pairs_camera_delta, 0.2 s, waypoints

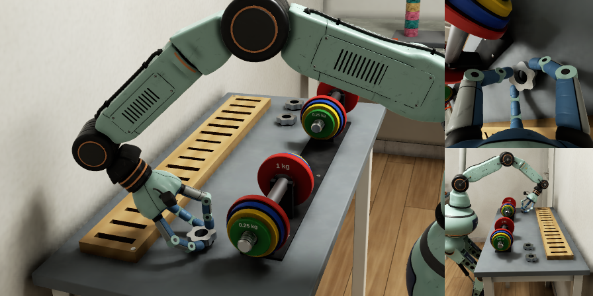R -38 155 1107, 71 64 30, -71 64 30, 41, tips 0 -19 141, 32 8 145, -32 8 145. Base. Camera 635, -6 -91 -42

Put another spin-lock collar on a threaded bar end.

position x=-2 y=-19 z=-31 rotation rx=+14.0 ry=+6.3 rz=+1.7 grip=-15 thumb thumb_x=+0 thumb_y=-1 thumb_z=+0 index index_x=-23 index_y=-3 index_z=-8 middle middle_x=+23 middle_y=-3 middle_z=-8 | base forward=+0 left=+0 turn_left=+0.0
